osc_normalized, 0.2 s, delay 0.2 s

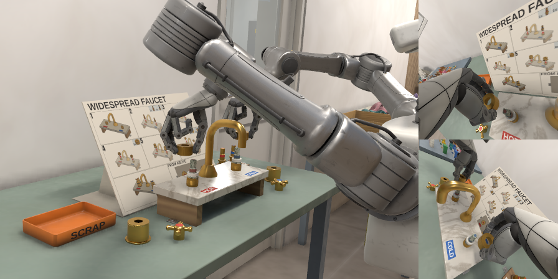R 563 -127 177, 0 1 -100, 75 66 0, 31, tips 15 27 134, 26 74 136, 7 75 135, -11 46 60. L 563 135 175, 0 0 -100, -75 -66 0, 31, tips 15 -26 134, 26 -73 136, 7 -74 135, -11 -47 60. Base. Camera -112 996 428, 56 -80 -21, -81 -58 5

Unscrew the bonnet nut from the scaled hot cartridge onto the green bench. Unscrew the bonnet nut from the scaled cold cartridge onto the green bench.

[0.029, -0.149, -0.127, 0.001, -0.010, -0.208, 0.68, 0.000, -0.003, -0.006, 0.000, 0.000, 0.000, 0.000, 0.000, 0.000, 0.000, 0.000, 0.000, 0.030, 0.136, -0.131, -0.005, -0.007, -0.215, 0.68, 0.000, 0.000, 0.000, 0.000, 0.000, 0.000, 0.000, 0.000, 0.000, 0.000, 0.000, 0.000, 0.000, 0.000, 0.000]
